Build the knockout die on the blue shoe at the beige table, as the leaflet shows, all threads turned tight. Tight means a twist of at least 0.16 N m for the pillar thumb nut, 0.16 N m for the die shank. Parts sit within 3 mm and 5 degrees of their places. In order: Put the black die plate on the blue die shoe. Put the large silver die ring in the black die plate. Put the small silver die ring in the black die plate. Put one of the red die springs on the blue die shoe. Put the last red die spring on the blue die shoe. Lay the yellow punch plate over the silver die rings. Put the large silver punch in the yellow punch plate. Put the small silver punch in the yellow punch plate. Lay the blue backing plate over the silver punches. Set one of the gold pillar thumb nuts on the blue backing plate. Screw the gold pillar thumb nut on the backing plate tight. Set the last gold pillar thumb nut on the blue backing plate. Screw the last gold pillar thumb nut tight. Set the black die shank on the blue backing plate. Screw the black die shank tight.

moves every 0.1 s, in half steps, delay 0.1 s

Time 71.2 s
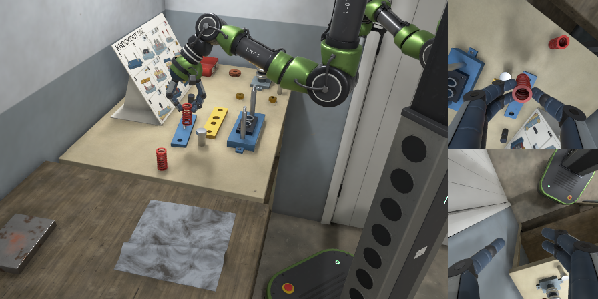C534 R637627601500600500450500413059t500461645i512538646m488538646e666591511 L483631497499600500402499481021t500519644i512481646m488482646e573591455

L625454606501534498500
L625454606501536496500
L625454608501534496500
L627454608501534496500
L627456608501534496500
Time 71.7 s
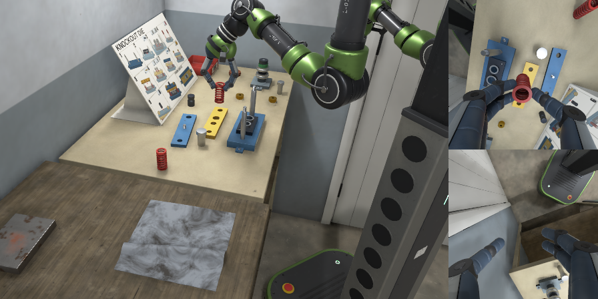C534 R637627601500600500450500413059t500461645i512538646m488538646e666591511 L507622518500600499400500504021t500519644i512481646m488482646e574591451

L623458605501534498500
L610470593501530498500
L592482577501524498500
L561502549501516496500
L534514527
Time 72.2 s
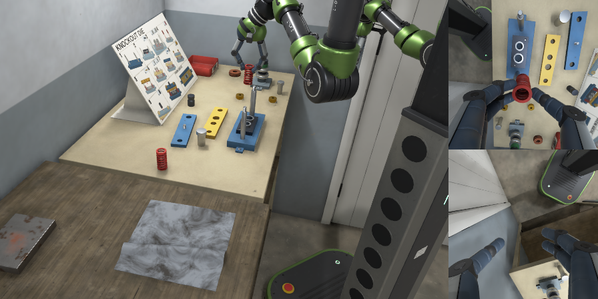C534 R637627601500600500450500413059t500461645i512538646m488538646e666591511 L530615537500600499403500525021t500519644i512481646m488482646e570591456

L512516508
L504510501
hold
hold
L501500498
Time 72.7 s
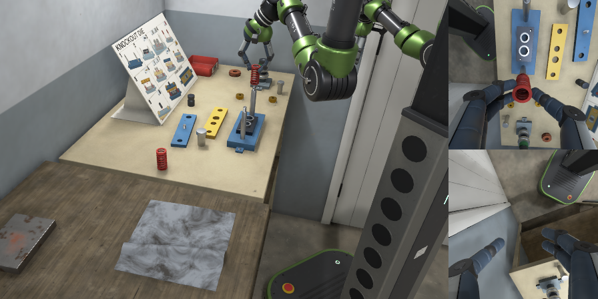C534 R637627601500600500450500413059t500461645i512538646m488538646e666591511 L534618541501600499404502529021t500519644i512481646m488482646e570591457

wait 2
L501502496498500501500
L503504497
L503514497
L502522499498500501500
L501534498
